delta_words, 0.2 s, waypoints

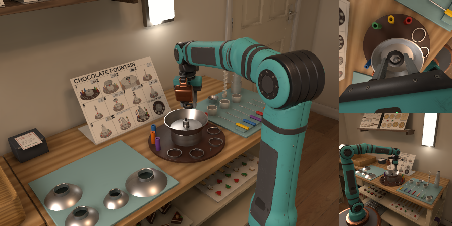R 48 579 1151, 0 100 0, 97 0 -23, 44. Camera 729, -3 47 88, 100 5 0

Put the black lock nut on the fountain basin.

R left 12 down 10 near 39 ccw 5 close 10
